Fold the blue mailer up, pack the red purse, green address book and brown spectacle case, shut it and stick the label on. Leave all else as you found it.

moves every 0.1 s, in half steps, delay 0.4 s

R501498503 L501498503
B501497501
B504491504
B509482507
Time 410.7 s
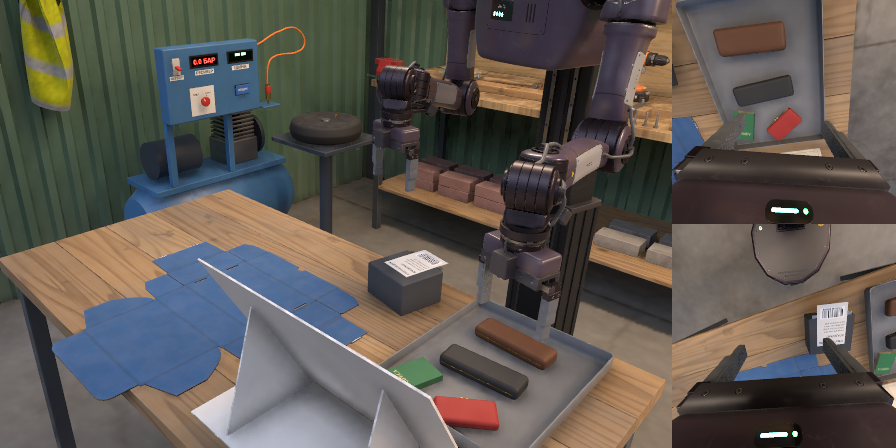C525 R529618553500600500551500414110e577586627 L565633439500600500551500414110e621583510

B513472511
B517463514
B521456517
B523451519
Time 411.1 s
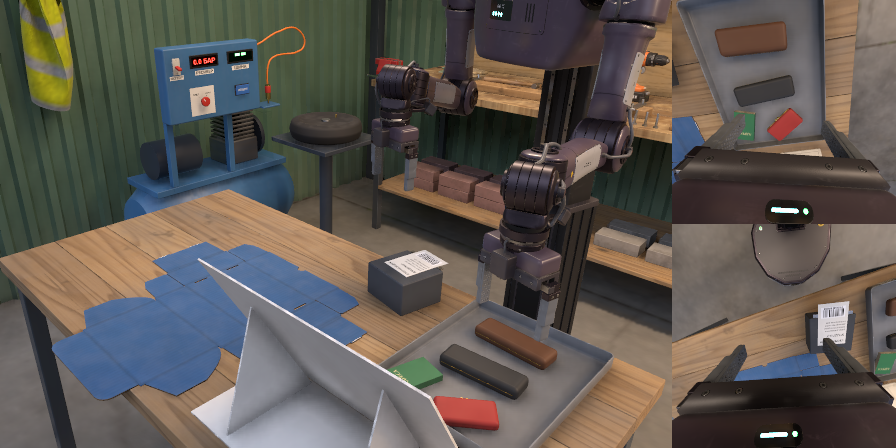C525 R528618553500600500552500414110e576586627 L565633440500600500552501415110e620583511

R502500501 B525446521
B527443523
B529441524
B529440524
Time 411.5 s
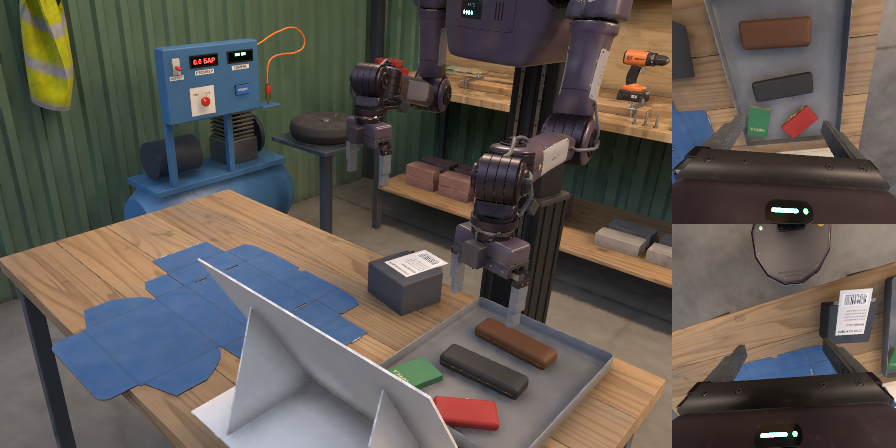C525 R513618560500600500556500417110e560586635 L555633449500600500556500417110e609583521

B528441523
B527443522
B526447521
B523452520
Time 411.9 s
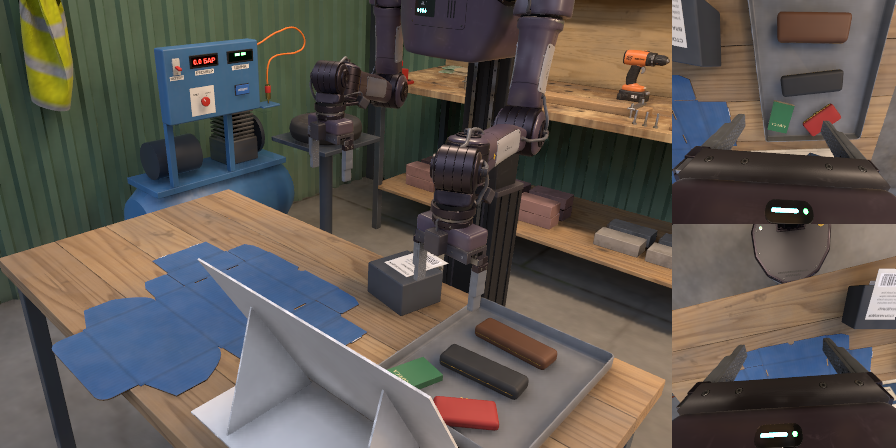C525 R491618568500600500561500421110e533586646 L541633460500600500562500421110e590583535

B520458517
B516465514
B512474511
B508482507
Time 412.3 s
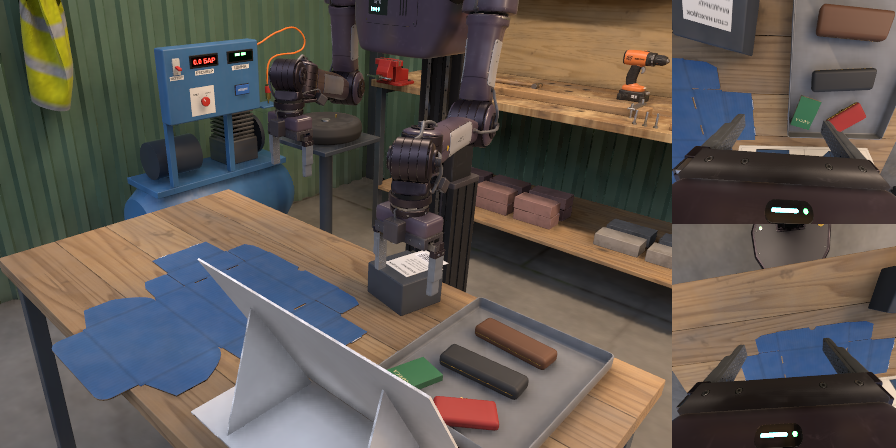C525 R469618575500600500567500425110e505586655 L526633470500600500567500425110e569583549

B504491503
hold
hold
B500500500
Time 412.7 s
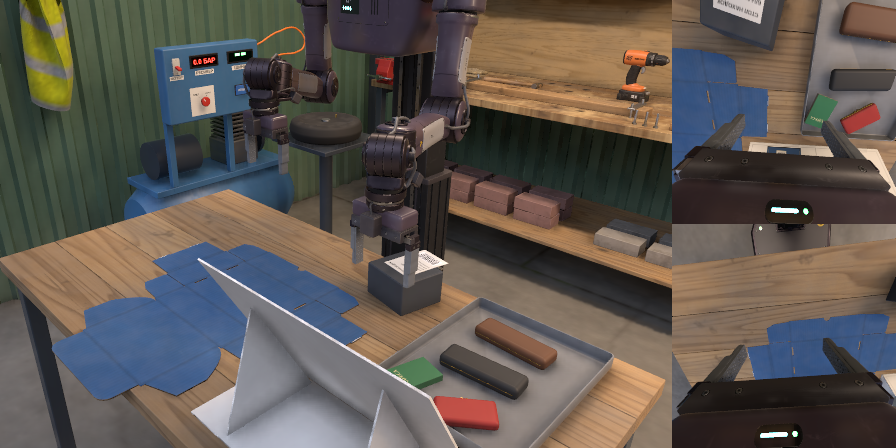C525 R456619578500600500570500428110e487586660 L517633475500600500570500428110e557584556

R499498497499498502500
R491496491495494504500
R487494482493490508500
R489490469492486511500
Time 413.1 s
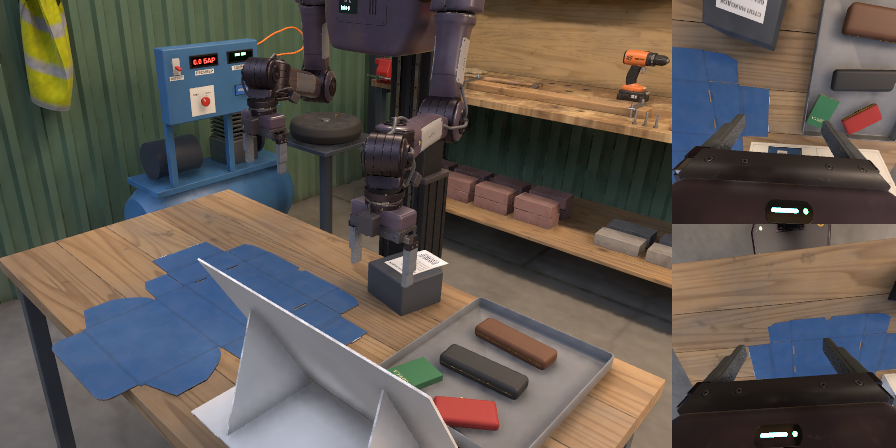C525 R456618578500600500570500428110e485586661 L517633475500600500570500428110e555584558

R490484456487480516500
R487480448484474521500
R486476438482468524500
R487474432481464526500
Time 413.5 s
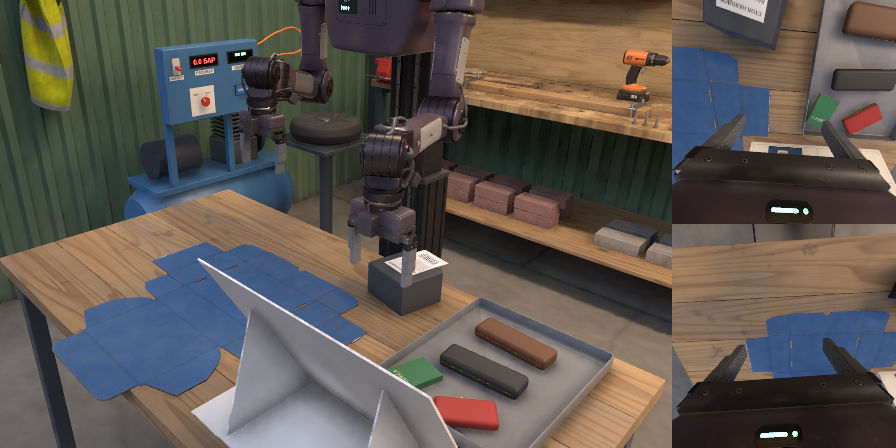C525 R454617574496600497574501433110e483586660 L517633475500600500570500428110e554583557

R492470427480458528500
R496470423479454530500
R502472424481450531500
R509474428483446532500
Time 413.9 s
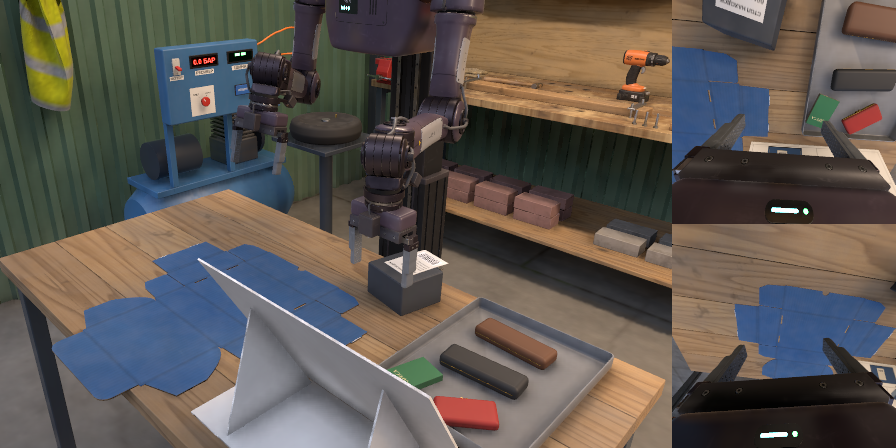C525 R451613561481597483586508450110e474585657 L517633475500600500570500428110e554583557

R513480434485442533500
R516488445487440532500e420460480
R518496455491440529500e418452479
R516502466495442527500e425448480
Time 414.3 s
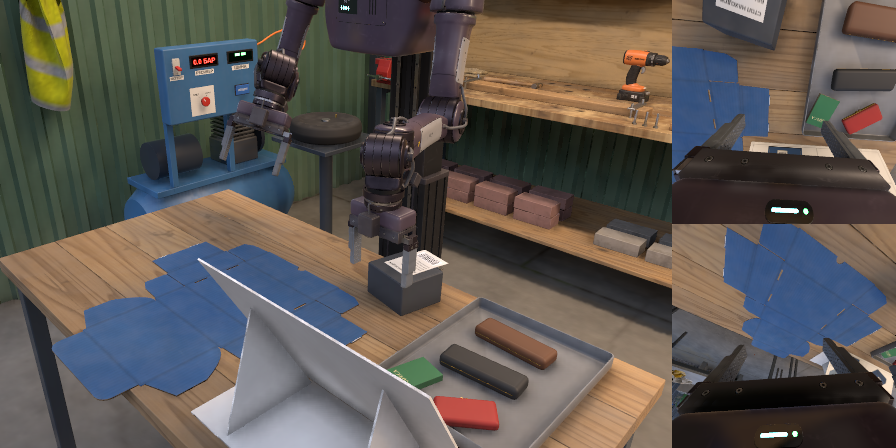C525 R450607543470587461595524481110e460582653 L517633475500600500570500428110e554583557

R517504477499444522500e431444481
R517504486500448516500e434438478
R520498493501452512500e437434477
R521494500503458506500e444430474
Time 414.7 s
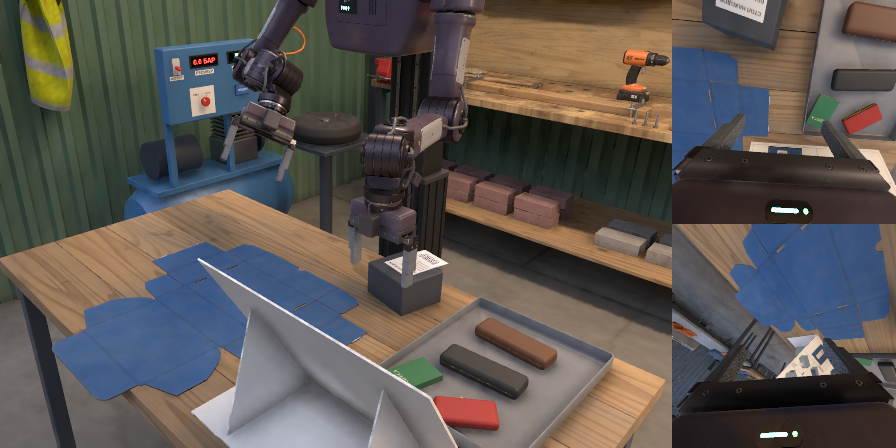C525 R454605531473576441586546520110e442573648 L517633475500600500570500428110e554583557

R519488506504464500500e452426472
R518486512508470498500e456424472
R514486521514474496500e463422471
R503488531518478496500e468418476
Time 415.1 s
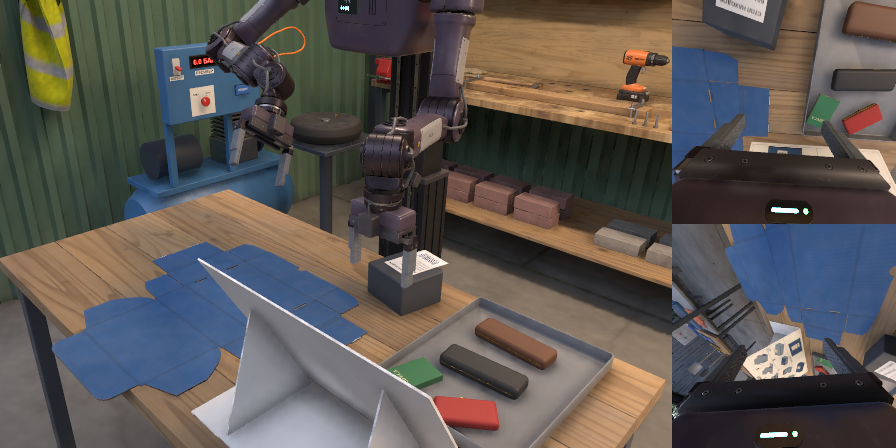C525 R458606528488574433566556550110e427560644 L517633475500600500570500428110e554584558

R492492541520482497500e472416480
R481494549523488499500e476418485
R470494556527494501500e482418488
R461492561529498502500e487418491
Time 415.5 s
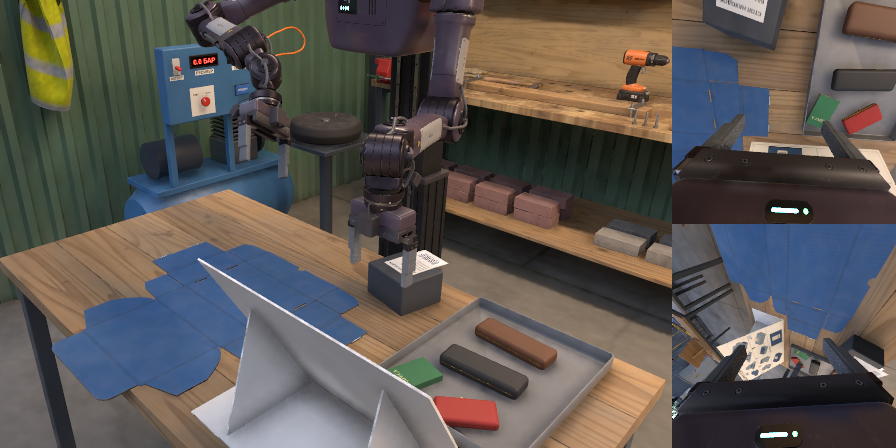C525 R461603531504579439554550568110e417543638 L517633475500600500570500428110e555584558

R452488563529502502500e489420499
R447484565529508502500e495428502
R444480565529512502500e499430502
R447478565528514504500e502432501
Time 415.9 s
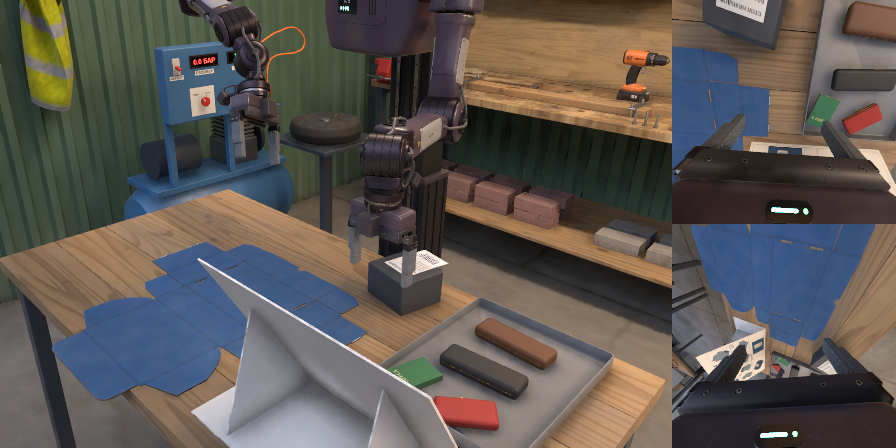C525 R456602542508589455549536580110e412525635 L517633475500600500570500428110e555584558

R448474563525516504500e505440503
R450472559523516503500e507448504
R453472557520518504500e508450507
R458472552519518503500e509456505
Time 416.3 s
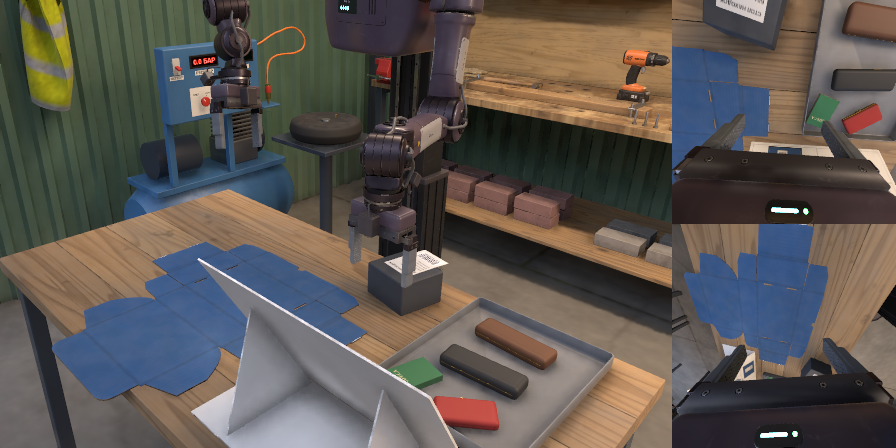C525 R444598555505597474554519582110e410508636 L517633475500600500570500428110e555583558

R465472547517516502500e509462505
R471474541514514503500e509468505
R477478535512514504500e507474504
R483482527510512503500e506480501
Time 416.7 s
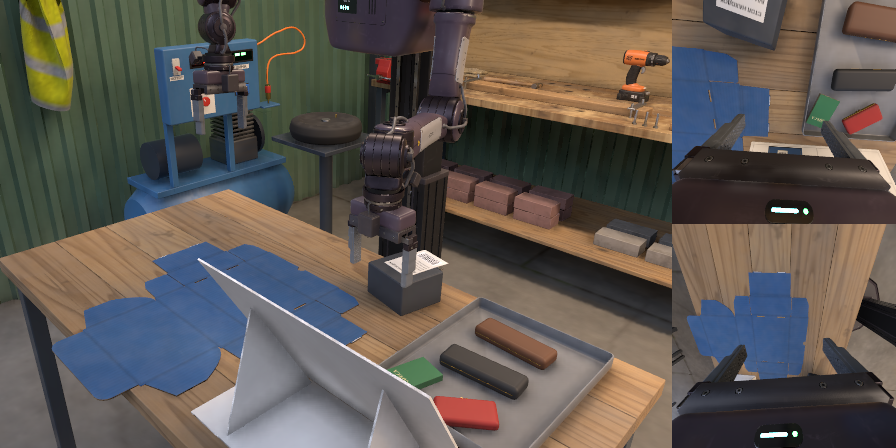C525 R433593568500600491564507576110e411495639 L517633475500600500570500428110e555583558

R489486521506508501500e504486500
R492492514504504502500e503492499
R498494508502502501500
hold
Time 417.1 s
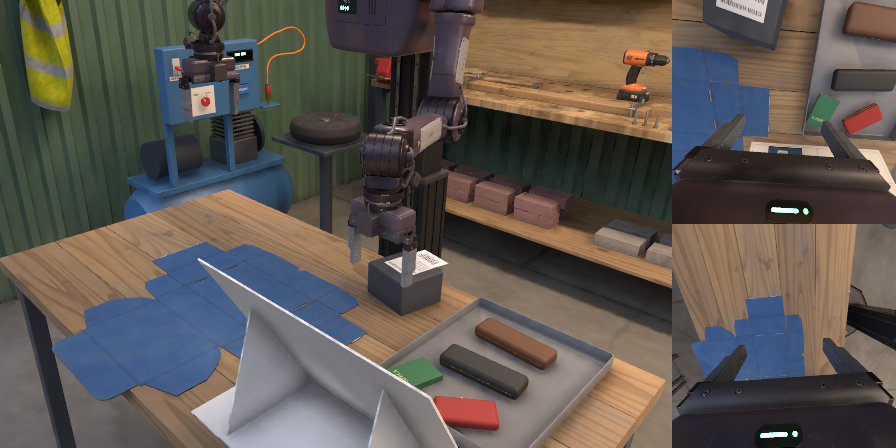C525 R426587576497600501572502569110e413488641 L517633475500600500570500428110e555584558

hold
hold
hold
hold
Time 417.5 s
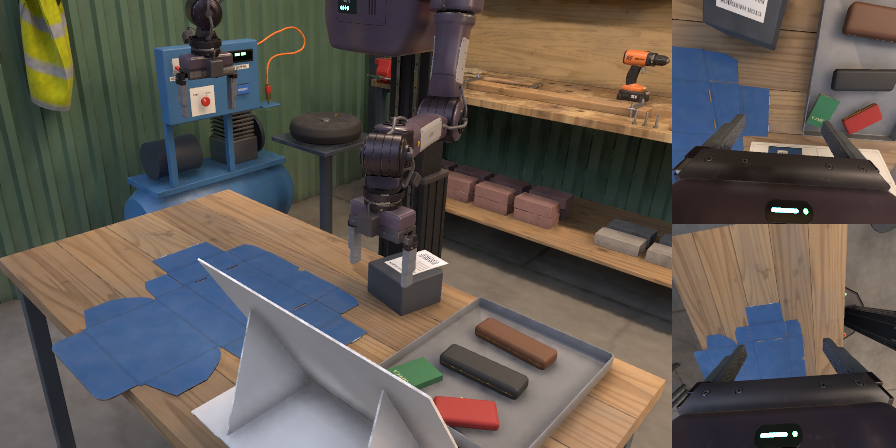C525 R425586579497600504574500567110e413485642 L517633475500600500570500428110e555583558

R503498504
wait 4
L496492498497504501500
L490482490491510500500
L482472483486518501500
L473462479481526501500
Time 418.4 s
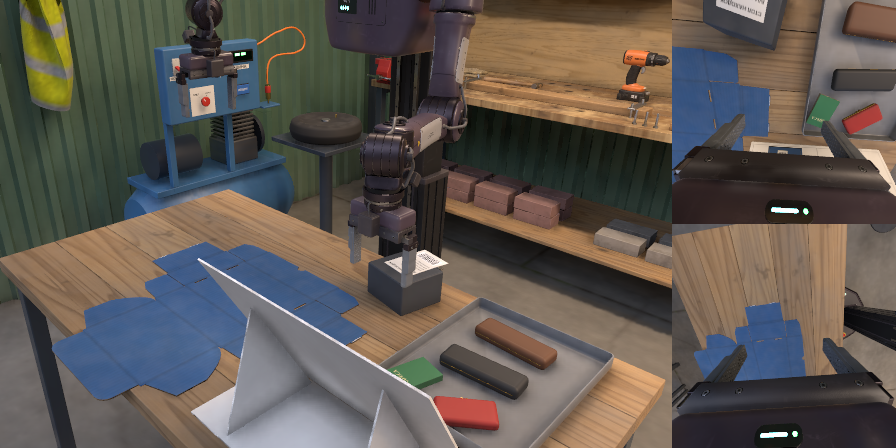C525 R425586579497600504574500567110e413485642 L517633475500600500570500428110e555583558

L463450476475534500500
L451436473470542502500
L440424477465550502500
L426412485460556499500
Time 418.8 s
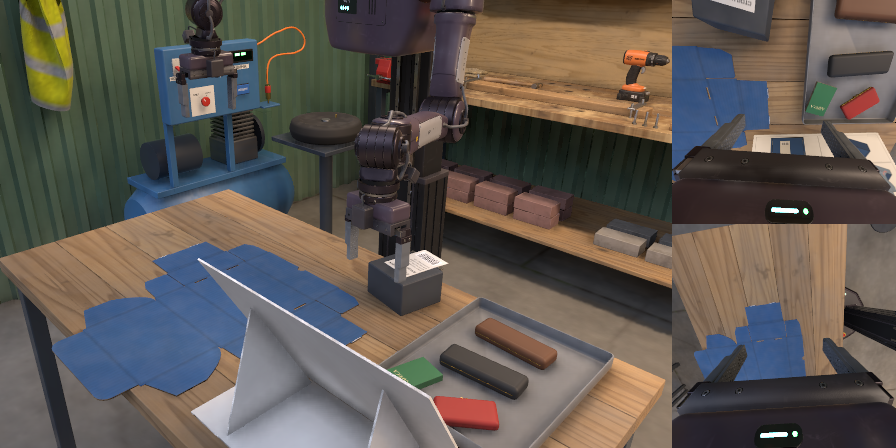C525 R425586579497600504574500567110e413485642 L514628472499600493562495422110e555583557

L412402498455562499500
L398392516453572499500
L390384540448578499500
L378382570445586497500
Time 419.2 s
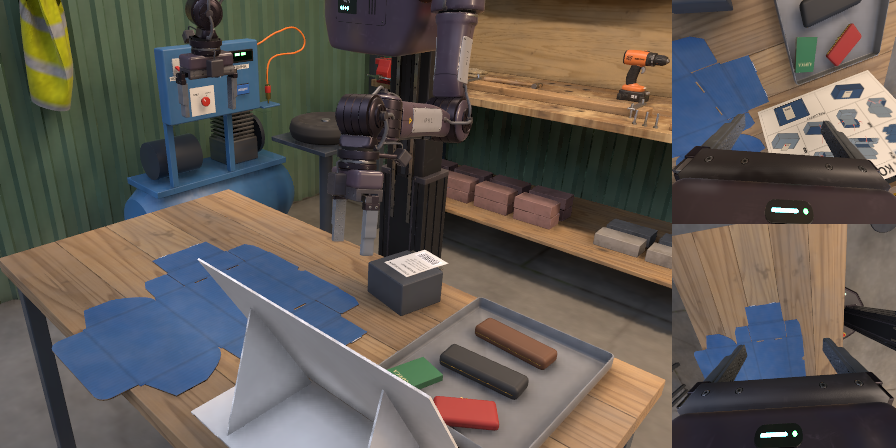C525 R425586579497600504574500567110e413485642 L501614466492595470532474409110e557583555

L373408593442594494500e523488465
L385472586449592489500e531478446
L416546564465582481500e533470438
L450598550479574475500e533462434
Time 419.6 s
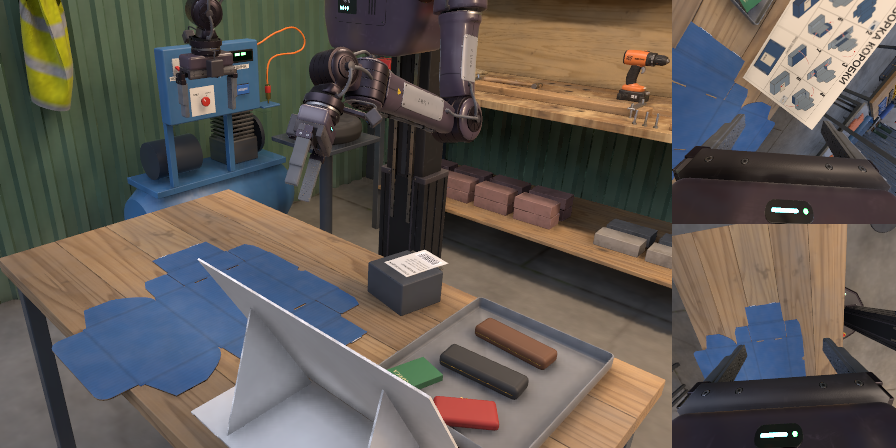C525 R425586579497600504574500567110e413485642 L478589472469579447482440422110e561582552

L486630551490572472500e535454430
L514634553503566470500e527448428
R503498504 L535616549513550471500e509442428
L555596537523534469500e498436428
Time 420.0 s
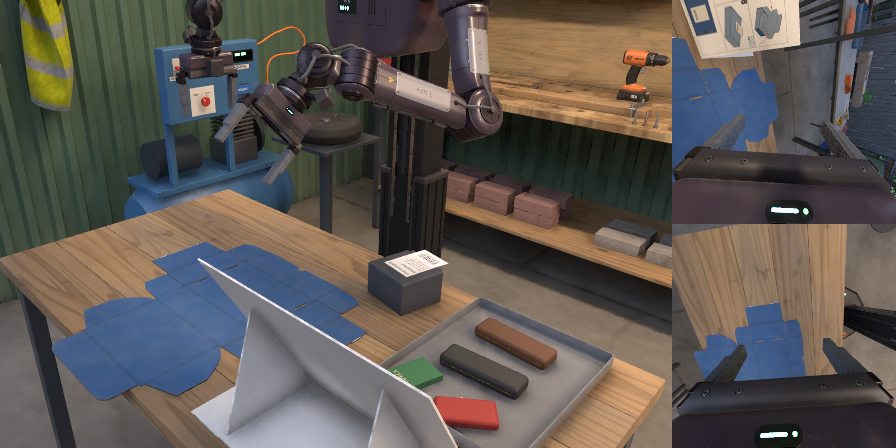C525 R425586579497600503574500567110e413485642 L455589489442567452437427474110e568578542

L571574520527520467500e490432433
L550526513523508474500e479434441
L508476518517500489500e468440449
L482450524514496496500e465444456
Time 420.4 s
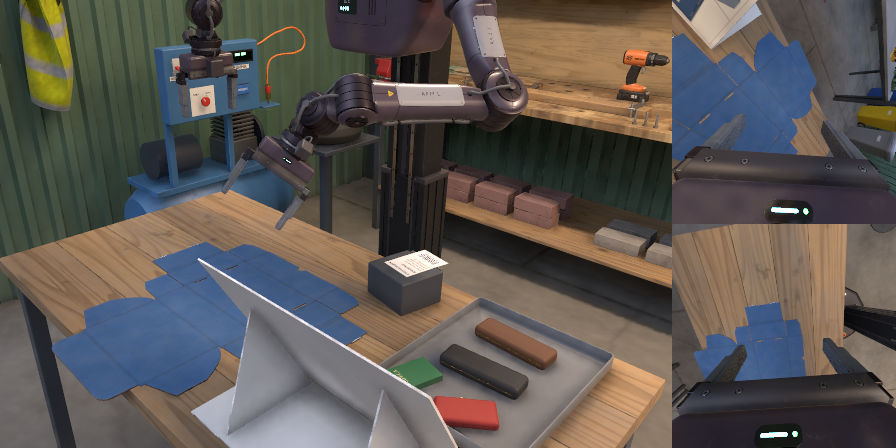C525 R425586579497600504574500567110e413485642 L459616501444580481418443504110e575566526

L484444525512494495500e465442460
L497448523511494492500e469440465
L509454516507492490500e476438469
L520460509507488488500e480438473
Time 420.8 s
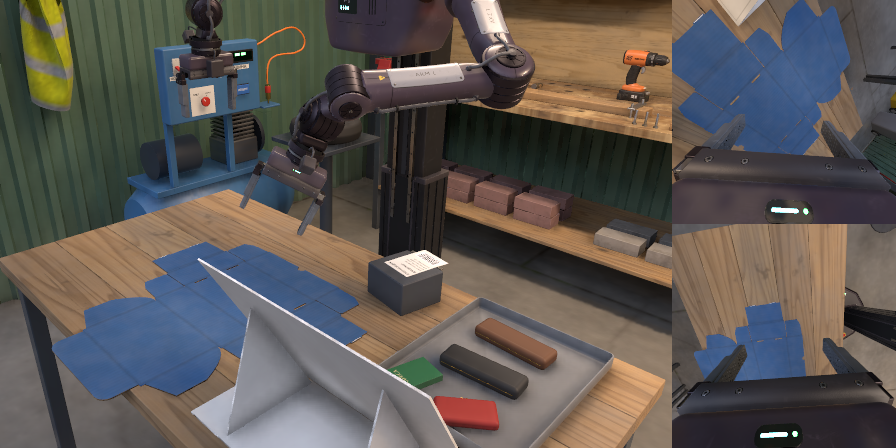C525 R425586579497600504574500567110e413485642 L465619505455589498411455502110e572552514

L528464504508484486500e483438477
L535468498509482484500e487438482
L540470494507480483500e490440485
L543470492504478484500e495440488
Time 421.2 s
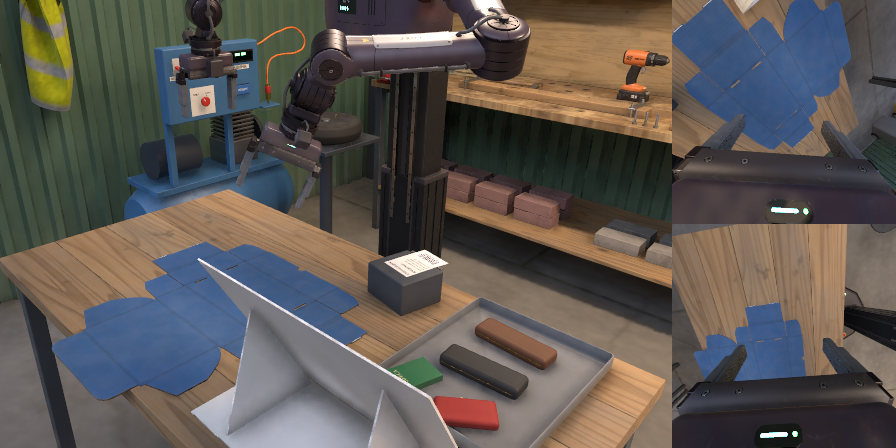C525 R425586579497600504574500567110e413485642 L465608509461592502408461493110e567539506

L550472488502476483500e498446492
L551472485502476483500e498446495
L551474485502474483500e497450496
L551474485501472485500e504456500
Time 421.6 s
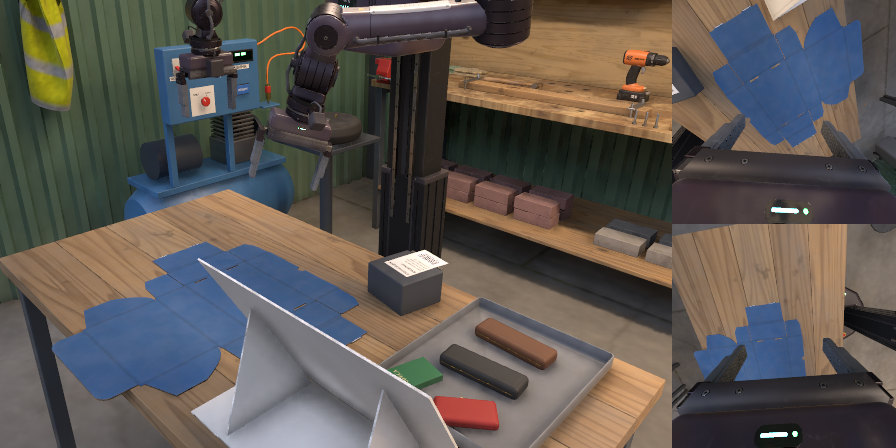C525 R425586579497600504574500567110e413485642 L473601508472596502406473478110e566525502

L551476486501474485500e507456499
L551476486500474487500e501458503
L546478486499474488500e505464503
L545480488499476488500e503470504
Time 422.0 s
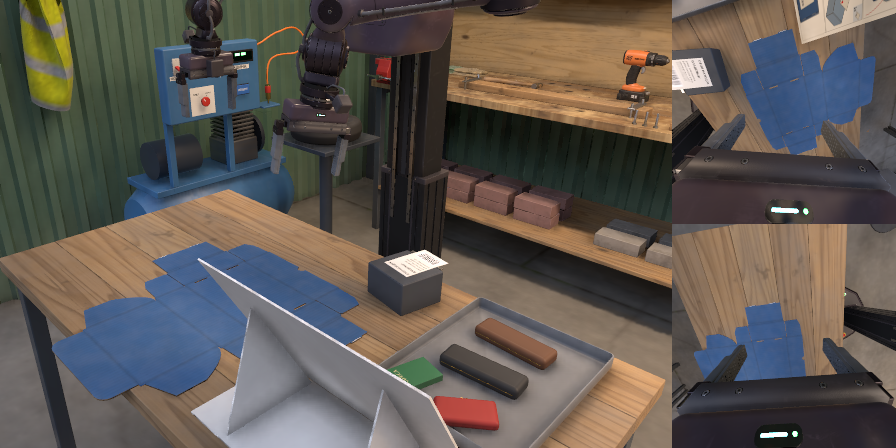C525 R425586579497600504574500567110e413485642 L484596504484599499410485459110e567513500

L541480492501478489500e503472504
L535482494500480491500e503476504
L532486495499482493500e503480504
L527488496499484493500e501482503
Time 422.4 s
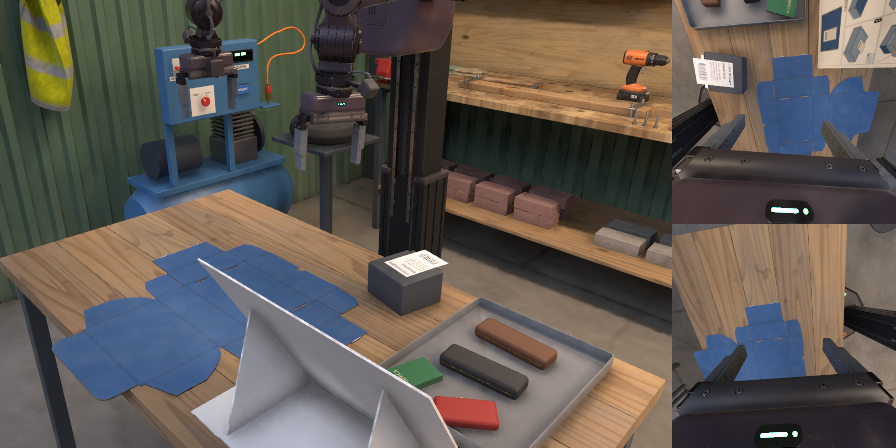C525 R425586579497600504574500567110e413485642 L495591500494600497419493442110e570504501

L522488498498488495500e499486502
L516490500499492497500e499490502
L512494499499494497500
L506496501
